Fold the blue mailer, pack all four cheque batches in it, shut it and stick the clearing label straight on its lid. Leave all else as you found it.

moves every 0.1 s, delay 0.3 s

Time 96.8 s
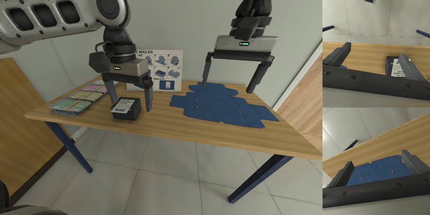C535 R544536323500600500407500536110e582493262 L474547317500600500407500536110e404504304 E520535

hold
R500498500 L500498500
R500494500e500494500 L500494500e500494500
R500488500e500488500 L500489500e500488500
R500483500e500483500 L500483500e500483500
R500479500e499480500 L500479500e500480500
R500474500e498478500 L500474500e501478500
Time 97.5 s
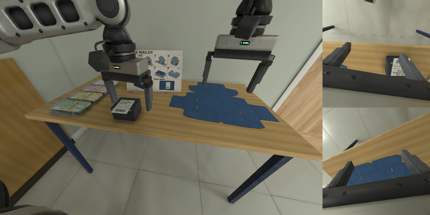C535 R544536323500600500407500536110e582494262 L474547317500600500407500536110e404505303 E520535

R500476500e499479500 L500476500e501479500
R500480500e500480500 L500480500e500480500
R500482500e500480500 L500481500e500480500
R500480500e500480500 L500480500e500480500
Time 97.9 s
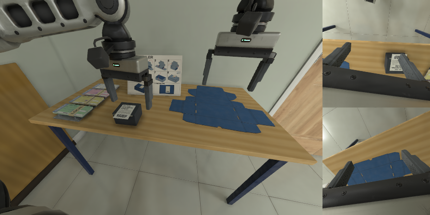C535 R544534323500600500407500536110e582494262 L474545317500600500407500535110e404505303 E520535

R500480500e500480500 L500481500e500480500
R500481500e500480500 L500481500e500480500
R500480500e500480500 L500480500e500480500
R500481500e501481500 L500480500e500480500
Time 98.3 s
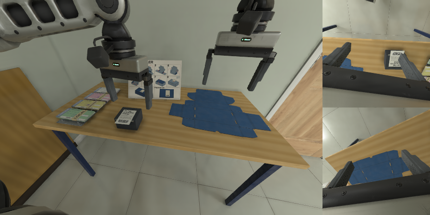C535 R544534323500600500407500536110e581494262 L474545317500600500407500536110e404505303 E520535

R500481500e501481500 L500480500e500480500
R500481500e500480500 L500481500e500480500
R500479500e500479500 L500480500e500480500
R500479500e500479500 L500479500e500480500
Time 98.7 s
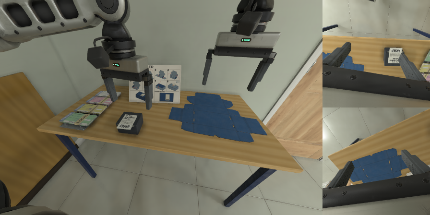C535 R544534323500600500407500536110e581494262 L474546317500600500407500536110e404504303 E520535

R500480500e500480500 L500479500e500480500
R500481500e500481500 L500481500e500480500
R500482500e500481500 L500482500e500481500
R500485500e501482500 L500485500e499482500
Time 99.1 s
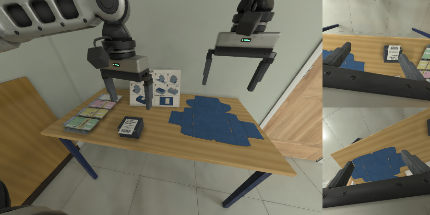C535 R544534323500600500407500536110e581494262 L474545317500600500407500536110e404505304 E520535

R500489500e502485500 L500490500e499486501
L500496500e499493501
hold
hold
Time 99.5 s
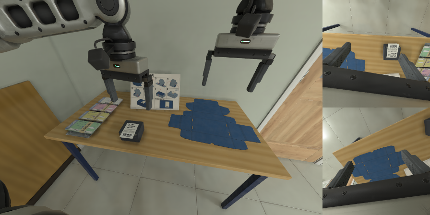C535 R544535323500600500407500536110e582494262 L474547317500600500407500536110e404504303 E520535

R500499500
hold
E499501
E493516
E483542
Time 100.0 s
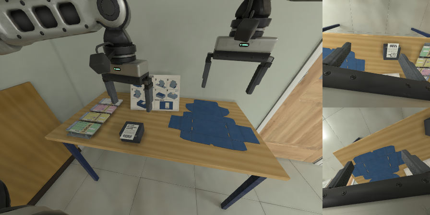C535 R544536323500600500407500536110e582493262 L474548317500600500407500535110e404504304 E520535

E472568
E469577
E474563
hold
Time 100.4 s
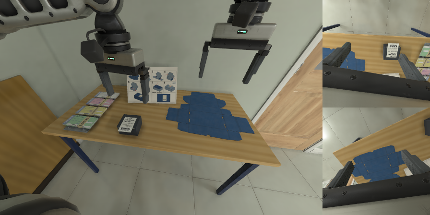C541 R540534325500600500405500532110e581491267 L470545317500600500405500532110e401502301 E518541

hold
hold
hold
hold
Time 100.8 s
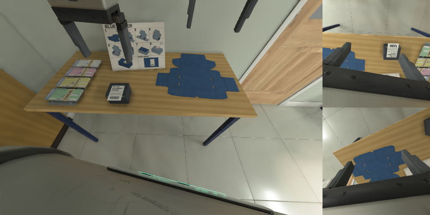C556 R530529332500600500402500521110e576486279 L461540317500600500402500521110e394497293 E512556

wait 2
B503500498
B512500492
B525500483
B539499475
B549498468
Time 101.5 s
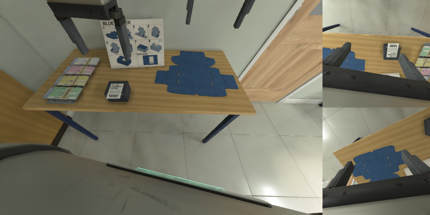C556 R529529333500600500402500521110e576486279 L461540317500600500402500521110e394497293 E512556

R502501502 B556498463
B560498460
L501500500 B562498460
R500500500 B560498461
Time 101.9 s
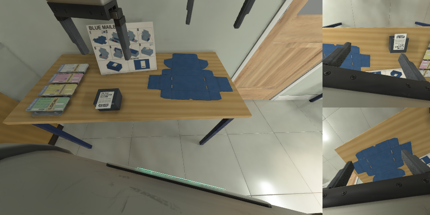C556 R529529333500600500402500521110e576486279 L461540317500600500402500521110e394497293 E512556

B555498464
B547498468
B537499475
B525500483
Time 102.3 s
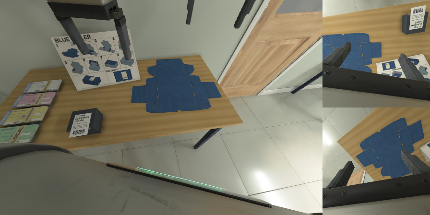C556 R529529333500600500402500521110e576486279 L461540317500600500402500521110e394497293 E512556

L498499498 B511500492
R498499498 L498499498 B506500504
B512500517
B519500523
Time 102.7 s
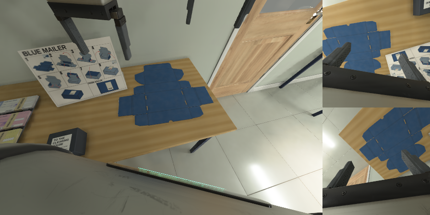C556 R529529333500600500402500521110e576486278 L461540317500600500402500521110e393497292 E512556

B516500518
hold
hold
hold
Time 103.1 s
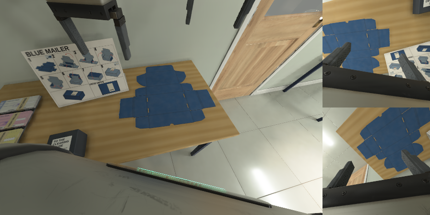C556 R529528333500600500402500521110e576486279 L461540317500600500402500521110e394497293 E512556

hold
hold
hold
hold
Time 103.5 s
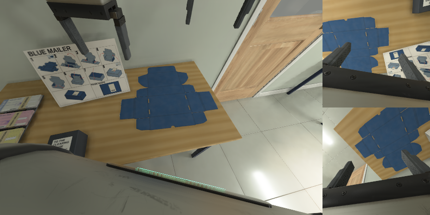C556 R529528333500600500402500521110e576486280 L461540317500600500402500521110e394497293 E512556

R498510504498506508460 L500505504501501501460
R495521509495514517460 L499511510501503501460
R492529514491522526460 L499517515502505501460
R490532518489529532460 L498521518503506502460
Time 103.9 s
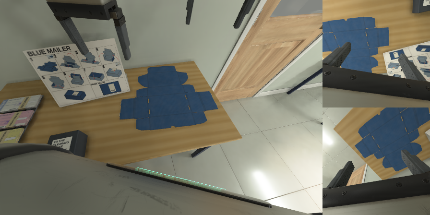C556 R529529333500600500402500521110e576486279 L461540317500600500402500521110e394497293 E512556

R491531520487533534460 L498523518504507502460
R492526521486535533468e529539498 L498523518504507502461
R494521523484535532500e526538494 L497522517504507502500
R496518525483535531500e523536492 L496520517505507502500
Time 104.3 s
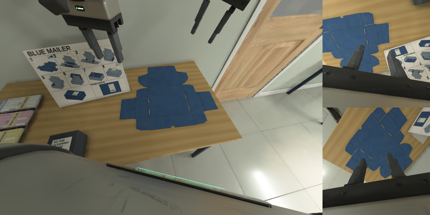C556 R526540338464593494419472552032e586498282 L460547323498600503404497527039e394499295 E512556

R498515527482535530500 L496519518506508502500
R501512527481535530500 L496519518506508501500
R504509528480535530500 L496517518506507501500
R507508529479534529500 L496516518507507502500
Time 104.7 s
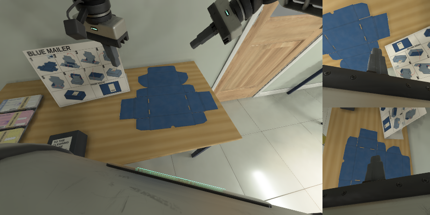C556 R523550348424565506475462589000e597515280 L459557330495599510408492537000e395503297 E512556

R510508530478534529500 L496516518507508502500
R514510530477534528500 L496516519507508502500e498504500
R517512529476534527500 L495515519508508502500
R521515529475533526500 L496515519508508502500
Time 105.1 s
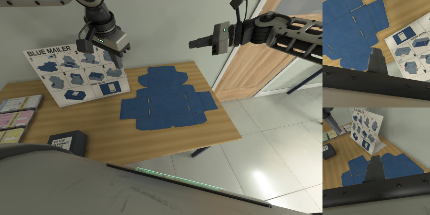C556 R525555361413533536536495593000e603529276 L457564339495598519413486547000e394507299 E512556

R523520527474533525500 L496517519507508502500
R525524525473533525500 L497518519506508502500
R527529522472533524500 L497520518506508502500
R529534519471532522500 L497521517505508503500
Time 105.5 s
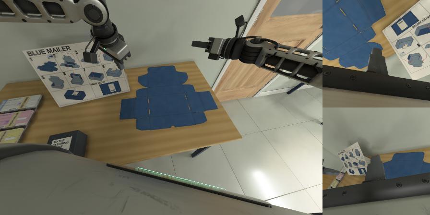C556 R532560374430519568568546557000e604536274 L455571347495595531420478555000e394509299 E512556

R528539513470532521500e486486514 L497524516504508503500
R527542508470533521500e483485515 L497527515504508504500
R524545500470532520500e480484517 L497530512503508504500
R522543495470532518500e480490515 L497532510502508504500
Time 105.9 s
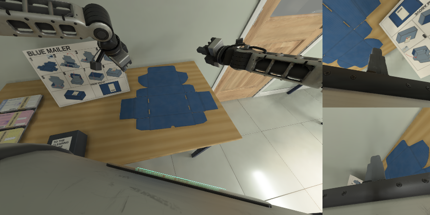C556 R544573384460532586557582495000e601533277 L454580355496592539428470563000e394513301 E512556

R517543487468532518500e482501512 L497534508502508504500
R510543480468531518500e483512511 L496536506501508504500
R503535479473525515500e486513508 L496531503500506504500
R499524481479518511500e488509507 L497523501500505503500
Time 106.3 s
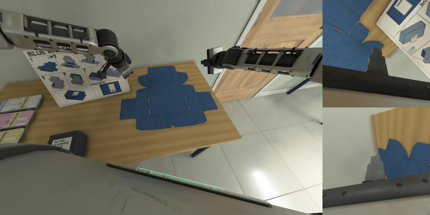C556 R555592385487562577514578439000e593529284 L453594361495590544438463569000e397518304 E512556

R499512488488510506500 L499513500
hold
hold
hold
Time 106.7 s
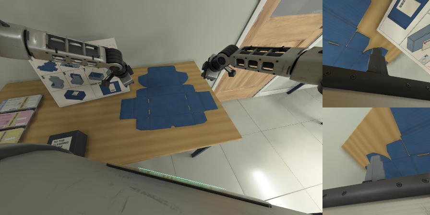C556 R558607376495587549471546416000e587533287 L451607362495589545448459575000e399523306 E512556

R500514501 L500513500
R501528501 L500528500
R501534502500499500500 L501534500
R501532502 L501532499
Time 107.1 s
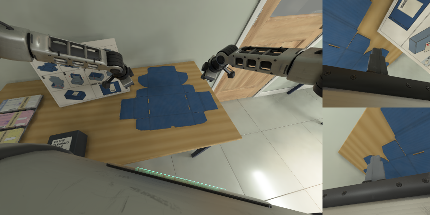C556 R558608375495588547468543416000e587533288 L451608363495589545448459575000e399524306 E512556

R500532501 L501532498500499500500
R501531501 L501531499
R500524501 L501523500
R500516500 L500515500
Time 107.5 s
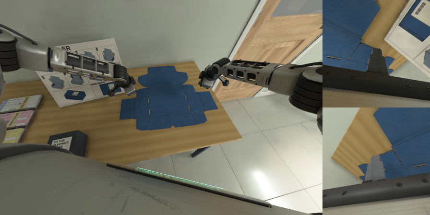C556 R558623376494588546468542415000e583542288 L451623362495589545448459575000e403531309 E512556

R500510500 L500510499
R500508500 L500509500
R500505500 L500505500
L500504500500500500500
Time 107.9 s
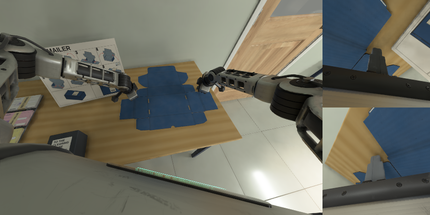C556 R558632376494588547468543415000e577550288 L452632362494589545448459575000e406537310 E512556

hold
hold
R501503495 L501503495
R501502488499499500500e514490498 L502501488499500500500
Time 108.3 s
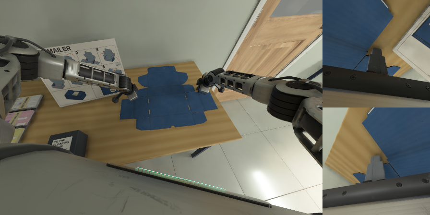C556 R558633377494588547468543416000e576552289 L452633362494589545448459574000e407538310 E512556

R503502479496500500500 L503501478496500499500
R504502472493500499500 L503501472494500499500e491504494
R505503469491500499500 L503502470493500499500
R505503468490500499500 L504502470492500499500
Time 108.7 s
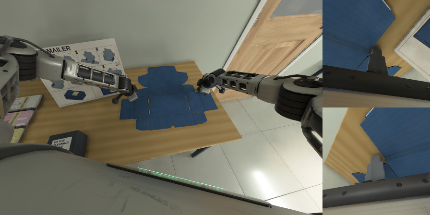C556 R559633373494588547469543415000e579550288 L452633359494589545448459575000e406538309 E512556

R505502468490500499500 L504502470492500499500
R504502470491500499500 L504501471492500499500
R503502476493500499500 L503501476493500499500
R502502483494500498500 L502502483494500500500
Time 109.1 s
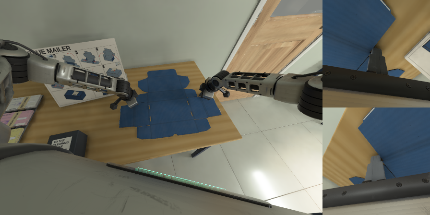C556 R561633361495593536469533411000e587545285 L454633346496594535447468579000e402539307 E512556

R501503493490501495500 L500503494490499502500
R500504503486501493500 L499503503484499504500
R499504507484501492500 L499503507482499504500
R499504510485501492500 L499503510483499504500
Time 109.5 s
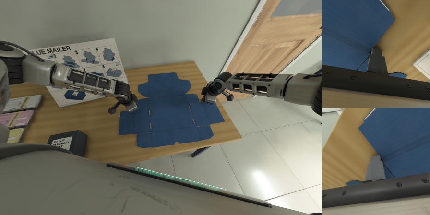C556 R562634352498597525470524408000e592542283 L455634337496597525447476581000e400538306 E512556

R499503508491500495500 L500503508490500502500
R499503506 L501503506497500501500
hold
hold
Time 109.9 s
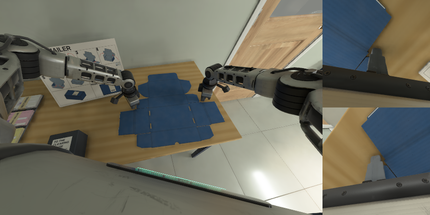C556 R562634353510600501470504405000e576546290 L454634339490599499447495584000e408538311 E512556

R498502506 L501502505
R497501507 L504501505502499500500
R491501505 L510501506
R485501502501500500500 L514501504
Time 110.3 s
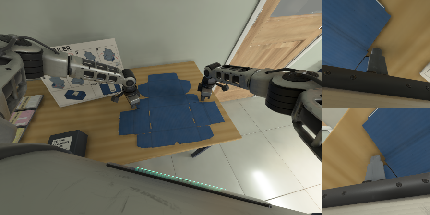C556 R562634354510599500471503405000e573547291 L454634339489599497447497585000e409538312 E512556

R489500500500499501500 L513499503501500498500e508498504
R491498500500499504500 L507497502501500496500
R492495500500500508500 L507494502502500492500
R492492500499500511500 L507492502502500488500
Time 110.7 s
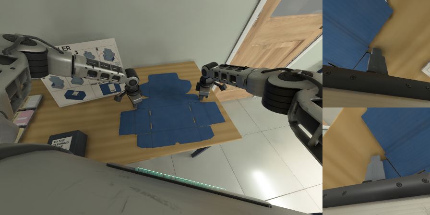C556 R559634354512599501471505405000e571548292 L457634340488599498446495584000e411539313 E512556

R491491500499500512500 L507489502502501487500
R490490500499499512500 L508487502502500488500
R487485499499499510500e508491501 L511483502502500490500
R482480499499500508500 L516479503502500492500
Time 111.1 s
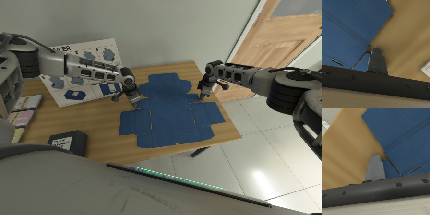C556 R559632354502600500470501405000e574547291 L457632340499600499445500584000e407538311 E512556

R474480497499500507500 L525479504502500493500
R466484496499499507500 L533483505501501494500
R459494495499499507500 L541492506501501493500
R463500496499500506500 L539501506501500493500e520504511
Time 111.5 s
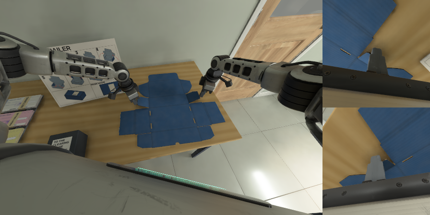C556 R556624354491600499470496405000e578543291 L461625341509600501445504584000e402535308 E512556

R464505495499500507500 L536505506502500493500
R467511496500500507500 L532511505502500494500
R475518497500500505500 L525517504501500495500
R482520498500500504500 L518519503500500496500
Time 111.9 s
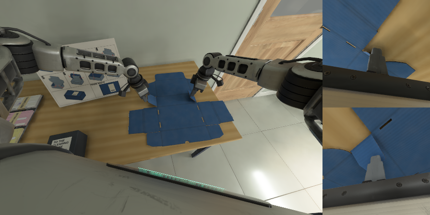C556 R539622352482598497472492404000e576542291 L476622343519598502447508584000e408535311 E512556

R488518498 L512518502
R493516499 L508516501501500499500
R496510500 L504509501
R501500501 L499501500
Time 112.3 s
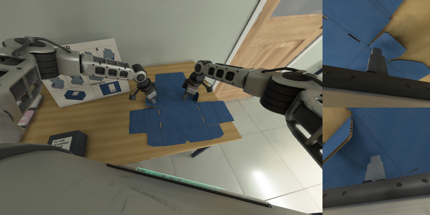C556 R529629350475597497472489404000e571548291 L487629344525597503447511584000e416541314 E512556

R510485501500500498500e510486502 L490486499500500502500
R520472502500500496500e519476501 L480473497499500504500
R529469501501500493500e523474500 L472469493499500506500
R535475497501500492500e526476496 L468475487499500508500
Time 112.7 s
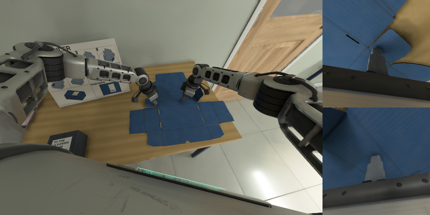C556 R529631350475597497472490404000e568551291 L487631344525597504447511584000e418544314 E512556

R538485483501500491500 L469485473498500509500e480481492
R537494467501500491500 L473495457498500509500
R534502455501500492500 L479502447499500509500
R531507450500500493500 L484507443499500508500
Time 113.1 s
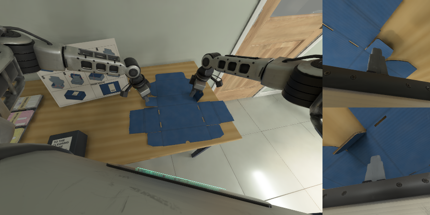C556 R542619349485599499471494404000e578540291 L475619340516599503446506584000e409535312 E512556

R528510447500500494500e533489476 L488510442498500507500
R526511447500500494500 L490512442498500506500
R523513451500500494500 L491514446499500506500e504512501
R520516458500500494500 L492516454499500506500e509514504
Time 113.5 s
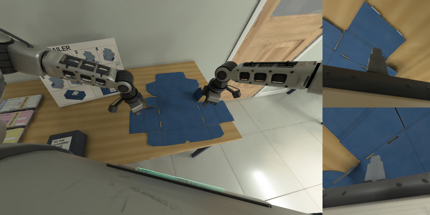C556 R556620329497600500471499404000e596532281 L466620317503600501446501584000e401532308 E512556

R516521470500500494500e512514485 L493520467498500506500
R511523482500500495500e505519492 L494522480498500506500
R505515492500500497500e500512498 L497515491
R501505498e499505500 L499506498500500501500
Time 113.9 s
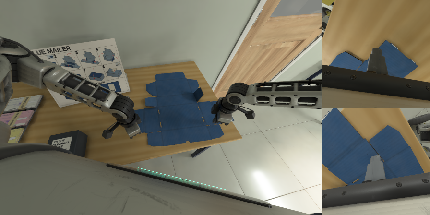C556 R566627310506600501471503404000e607530272 L463627295494600500446497584000e403537308 E512556

Re499500501 L500500500
hold
hold
R512494502 L512494502
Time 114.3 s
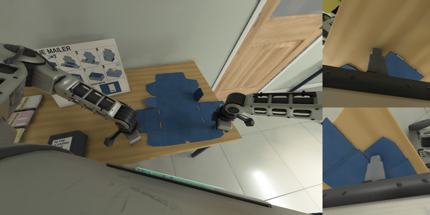C556 R568633306510599501471504404000e609536269 L461633291490599499446495584000e406542309 E512556

R524491503 L524491503
R530499503 L529498504
R527507503 L527507504
R516507502500500499500 L517507502
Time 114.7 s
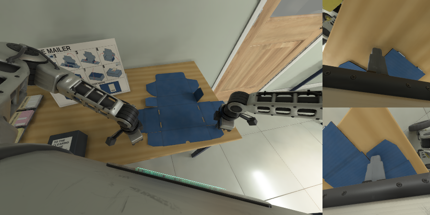C556 R572631307510599501471504404000e610535268 L465631292490600499446496584000e408542310 E512556

hold
R500500500
hold
R500501500 L500501500
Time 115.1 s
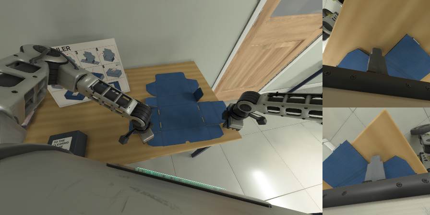C556 R581633308510599501471504404000e613535263 L474632293490599499446496584000e418545314 E512556

R500504501 L501504501
R499506501 L503507501
R495505500 L507505501
R490502499 L508501501
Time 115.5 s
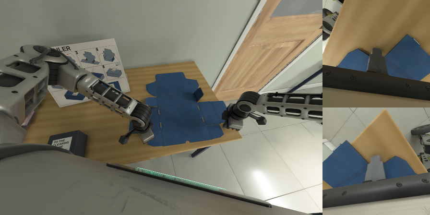C556 R581633308511599502471505404000e613535264 L474633293490599499446496584000e418545314 E512556

R483501498 L499500500
R479501497 L486500499
R474501496 L480500498
R474501496e491502511 L480500497
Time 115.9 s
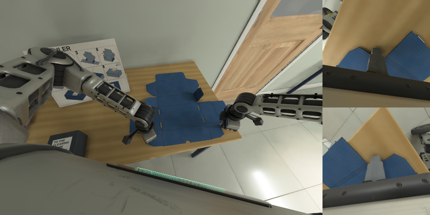C556 R579634308511599502471505404000e612536265 L476634293490599499446496584000e421547314 E512556

R475501496e491501511 L480500497
R476501496e491503510 L482500498
R483501497e495501506 L489500499
R491501499e498502502 L497500500
